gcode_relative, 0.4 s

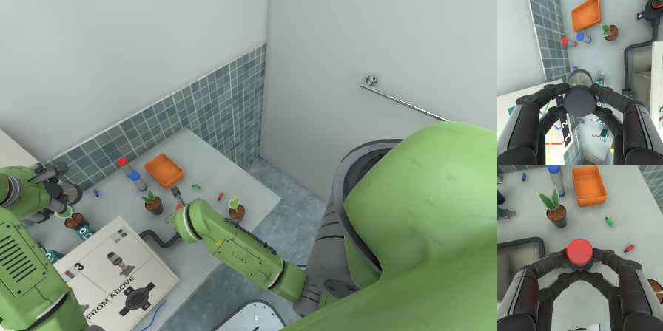R 468 -66 134, 57 3 -82, 4 -100 0, 26, tips 18 -21 146, 18 21 146, -18 6 142, -18 -5 142. L 570 168 358, 54 -4 -84, -84 -2 -54, 29, tips 19 22 145, 18 -23 145, -18 -22 146, -18 23 145. Base. Camera 93 -43 814, 49 -35 -80, -58 -81 0

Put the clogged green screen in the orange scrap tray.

T1 G91 G1 X0.2 Y0.4 Z68.3 A0.0 B0.0 C0.0 S11.2
T1 M100 (thumb) 0.0 -1.9 1.0
T1 M100 (index) 0.0 2.2 1.2
T1 M100 (middle) 0.0 2.8 1.4
T1 M100 (ring) 0.0 -3.5 1.3
T2 G91 G1 X0.0 Y0.0 Z0.0 A0.0 B0.0 C0.0 S14.4
